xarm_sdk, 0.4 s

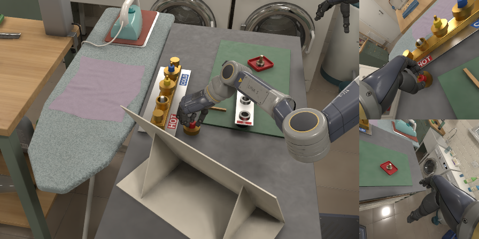R 467 -159 201, 0 0 -100, 100 0 0, 96, tips 15 -12 123, 21 106 124, 4 106 125, -13 107 122, -28 104 102. L 529 452 41, 0 0 -100, -78 -62 0, 16, tips 15 -29 124, 24 -61 125, 6 -59 125, -10 -40 66, -22 -39 60. Base. Camera -121 1122 893, 54 -51 -67, -67 -74 3
right.set_servo_cartesian([466.9, -158.9, 200.5, -179.9, 0.1, 90.0])
right.set_gripper_position(850)
right.move_thumb(15.0, -12.0, 123.1)
right.move_index(21.1, 105.6, 124.2)
right.move_middle(4.0, 106.3, 125.3)
right.move_ring(-12.5, 106.7, 121.6)
right.move_little(-28.1, 104.4, 102.2)
left.set_servo_cartesian([529.0, 451.9, 40.9, -180.0, 0.2, -51.7])
left.set_gripper_position(146)
left.move_thumb(15.0, -28.8, 124.1)
left.move_index(23.7, -61.1, 124.9)
left.move_middle(6.4, -59.5, 125.3)
left.move_ring(-9.9, -40.0, 65.8)
left.move_little(-21.5, -39.3, 59.8)
base.move(0.0, 0.0, 0.0)

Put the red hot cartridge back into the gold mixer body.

right.set_servo_cartesian([467.1, -158.8, 200.4, -179.9, 0.0, 90.0])
left.set_servo_cartesian([529.0, 452.2, 47.3, -180.0, 0.2, -51.7])
left.set_gripper_position(0)
left.move_thumb(16.0, -41.3, 121.0)
left.move_index(22.5, -54.9, 123.5)
left.move_middle(6.4, -55.5, 122.9)
left.move_ring(-9.9, -40.0, 60.6)
left.move_little(-20.3, -39.3, 56.0)
base.move(0.0, -0.1, 0.0)
